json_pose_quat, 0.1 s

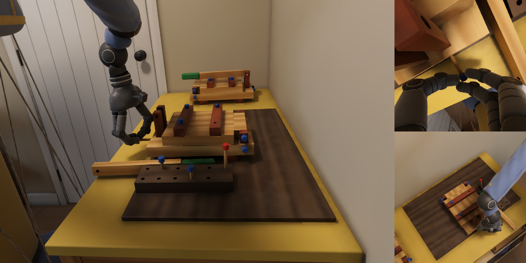R 522 -204 52, 10 -3 -100, -74 -68 -5, 0, tips 0 -12 158, 15 18 161, -15 2 158. Base. Camera 605 -980 394, 12 91 -40, 98 -17 -8
{"arm": {"position": [0.522, -0.204, 0.052], "rotation": [0.008, -0.914, 0.403, -0.049], "gripper": 0.000, "thumb": [0.000, -0.012, 0.158], "index": [0.015, 0.018, 0.161], "middle": [-0.015, 0.002, 0.158]}, "base": [0.000, 0.000, 0.000]}

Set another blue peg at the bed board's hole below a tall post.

{"arm": {"position": [0.522, -0.205, 0.056], "gripper": 0.014, "thumb": [0.000, -0.020, 0.159], "index": [0.015, 0.026, 0.160], "middle": [-0.015, 0.013, 0.158]}}
